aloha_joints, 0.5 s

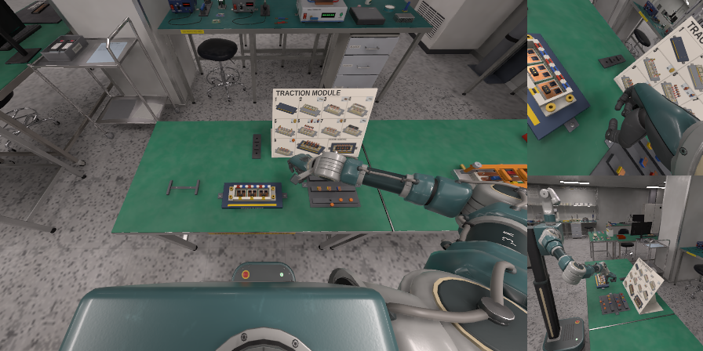R joints 53 58 -86 114 34 -44 49, 472 -127 74, -2 3 -100, 90 43 0, 9, tips 18 29 106, 18 63 107, 6 43 74, -10 40 66, -21 39 60. Torso joints 785. Base. Head 0 60. Camera 119 -4 689, 50 0 -87, 0 -100 0
[0.929, 1.016, -1.503, 1.995, 0.586, -0.769, 0.859, 0.09, 0.018, 0.029, 0.106, 0.018, 0.063, 0.107, 0.006, 0.043, 0.074, -0.010, 0.040, 0.066, -0.021, 0.039, 0.060, 0.785, 0.000, 0.000, 0.000, 0.002, 1.050]

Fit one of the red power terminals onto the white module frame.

[1.182, 1.138, -1.754, 1.783, 1.490, -0.457, -0.225, 0.08, 0.018, 0.030, 0.106, 0.018, 0.064, 0.107, 0.006, 0.043, 0.074, -0.010, 0.040, 0.066, -0.021, 0.039, 0.060, 0.784, 0.000, 0.000, 0.000, 0.001, 1.050]
